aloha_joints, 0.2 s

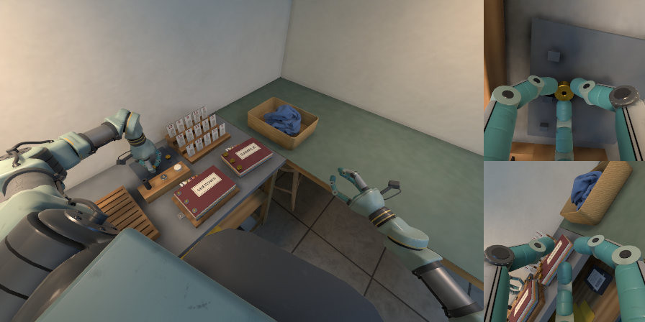R joints 31 38 -52 93 -28 12 -117, 587 -79 141, 64 77 -2, 6 -8 -99, 26, tips 0 -21 146, 18 10 146, -18 11 146. L joints 16 72 -25 76 -133 93 80, 370 620 26, 0 1 -100, -40 92 0, 18, tips 0 16 146, 15 -8 146, -15 -9 146. Torso joints 374. Base. Head 28 48. Camera 94 39 646, 59 31 -75, 46 -89 0
[0.279, 1.265, -0.437, 1.334, -2.321, 1.626, 1.393, 0.13, 0.000, 0.016, 0.146, 0.015, -0.008, 0.146, -0.015, -0.009, 0.146, 0.540, 0.670, -0.913, 1.621, -0.489, 0.203, -2.043, 0.18, 0.000, -0.021, 0.146, 0.018, 0.010, 0.146, -0.018, 0.011, 0.146, 0.374, 0.000, 0.000, 0.000, 0.483, 0.844]

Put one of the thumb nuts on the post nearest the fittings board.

[0.282, 1.290, -0.433, 1.359, -2.310, 1.645, 1.397, 0.02, 0.000, 0.013, 0.145, 0.012, -0.007, 0.145, -0.011, -0.006, 0.144, 0.539, 0.670, -0.913, 1.621, -0.489, 0.204, -2.043, 0.19, 0.000, -0.022, 0.146, 0.018, 0.010, 0.146, -0.018, 0.011, 0.146, 0.374, 0.000, 0.000, 0.000, 0.481, 0.844]
